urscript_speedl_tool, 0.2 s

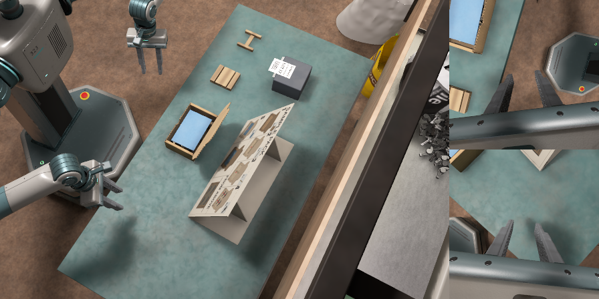R -323 1392 463, 33 94 1, 12 -3 -99, 46. L -250 1408 949, 0 97 -23, -100 1 4, 47. Base. Camera 1539, 0 91 41, 100 -1 0

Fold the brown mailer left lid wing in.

speedl(in_tool([0.222, -0.056, -0.096, 0.08, -0.25, -0.77]), a=5) # right
rq_move(163) # right
speedl(in_tool([0.001, -0.226, -0.136, -0.03, -0.13, 0.32]), a=5) # left
rq_move(161) # left
set_base([0.000, 0.000, 0.00])
